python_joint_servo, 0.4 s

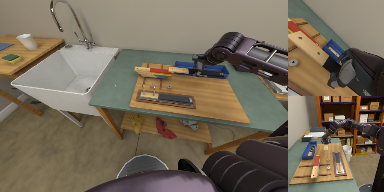R joints 123 77 -114 115 68 -74 60, 477 -347 988, 1 0 -100, 94 -34 1, 19, tips 14 17 91, 15 59 92, 6 38 53, -9 35 47, -18 36 43. Torso joints 590. Base. Camera 125 -16 1304, 61 -11 -78, -18 -98 0
arm.servo_j([2.145, 1.346, -1.994, 2.014, 1.179, -1.295, 1.052])
arm.gripper.move(0.019)
arm.move_thumb(0.014, 0.017, 0.091)
arm.move_index(0.015, 0.059, 0.092)
arm.move_middle(0.006, 0.038, 0.053)
arm.move_ring(-0.009, 0.035, 0.047)
arm.move_little(-0.018, 0.036, 0.043)
torso.move(0.590)
base.move(0.000, 0.000, 0.000)

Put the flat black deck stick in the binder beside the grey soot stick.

arm.servo_j([2.192, 1.222, -2.047, 2.224, 1.164, -1.380, 1.365])
arm.gripper.move(0.003)
arm.move_thumb(0.015, 0.026, 0.088)
arm.move_index(0.016, 0.047, 0.087)
arm.move_ring(-0.008, 0.035, 0.047)
arm.move_little(-0.018, 0.036, 0.042)
